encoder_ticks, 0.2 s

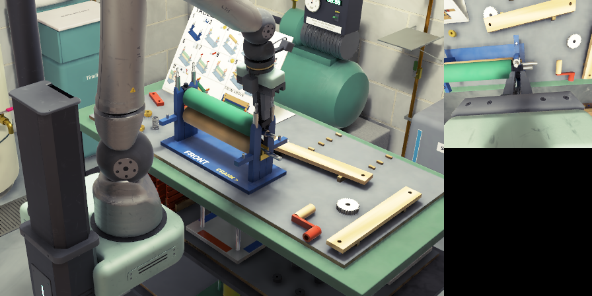R joints 36 -2 28 126 3 47 -9, 413 -40 203, 14 0 -99, 1 -100 0, 10. Torso joints 527. Base. Camera -646 -963 904, 62 61 -50, 71 -70 2
2453,2027,2372,3485,2077,2587,1942,10,527,0,0,2048

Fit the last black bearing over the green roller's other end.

2446,2067,2378,3452,2043,2633,1978,0,526,0,0,2048
